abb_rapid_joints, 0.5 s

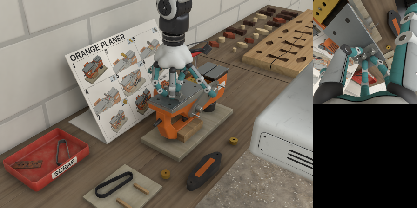R joints 2 28 122 0 31 -92, 500 -18 192, 0 0 -100, 1 100 0, 28, tips 0 -22 147, 111 -36 131, 13 18 147, -13 18 146, -112 -37 130. Torso joints 811. Base. Camera -1 673 698, 53 -65 -54, -78 -63 0
MoveAbsJ [2.4,27.9,121.5,-0.3,30.6,-91.9], vmax, fine, tool0;
g_MoveTo 28.4;
Set_thumb [0.0,-22.3,146.8];
Set_index [111.4,-36.0,130.6];
Set_middle [12.8,18.2,146.9];
Set_ring [-12.9,18.1,146.5];
Set_little [-112.5,-36.7,129.5];
Set_torso [811.4];
Set_base [0.0,0.0,0.0];

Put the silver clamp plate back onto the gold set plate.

MoveAbsJ [2.5,28.1,121.6,-0.3,30.3,-91.9], vmax, fine, tool0;
g_MoveTo 21.0;
Set_thumb [0.0,-21.7,146.8];
Set_index [112.4,-37.0,128.6];
Set_middle [9.8,13.2,146.9];
Set_ring [-9.9,14.1,146.5];
Set_little [-112.8,-36.9,129.2];
